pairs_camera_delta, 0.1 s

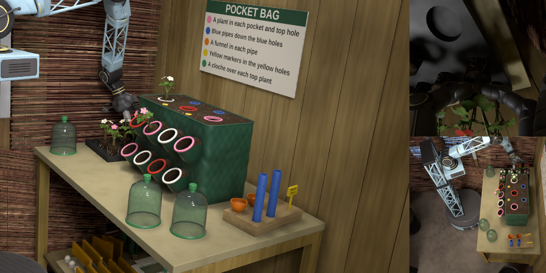R -319 -33 2272, 37 89 26, -2 -27 96, 12, tips 0 -20 158, 30 119 162, 0 16 160, -30 122 160. Camera 682, 11 -96 -27

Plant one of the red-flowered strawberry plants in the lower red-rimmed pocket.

position x=+0 y=+0 z=+0 grip=-9 thumb thumb_x=+0 thumb_y=+4 thumb_z=+0 index index_x=+0 index_y=+6 index_z=-6 middle middle_x=+0 middle_y=-5 middle_z=+0 ring ring_x=+0 ring_y=+3 ring_z=-3
